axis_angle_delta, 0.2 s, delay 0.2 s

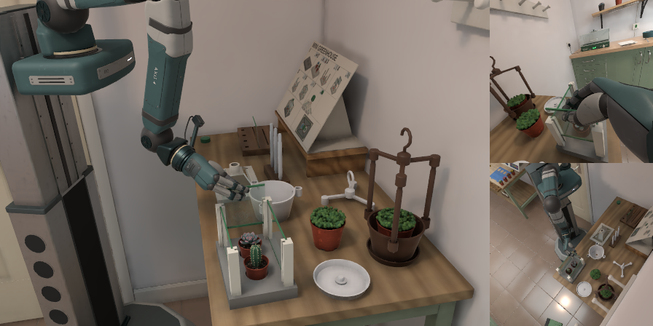R 496 -149 168, 77 27 -58, 33 -94 1, 0, tips 15 41 125, 24 54 125, 7 55 125. Base. Camera 679 -990 652, -18 88 -43, 98 17 -5

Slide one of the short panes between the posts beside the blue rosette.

position: 0.0 0.0 -4.4; rotation: -0.54 -0.67 -0.51 0.1; thumb: 0.0 1.3 -0.5; index: -0.1 -0.6 -0.2; middle: -0.1 -0.6 -0.3
base: 0.0 0.0 0.0
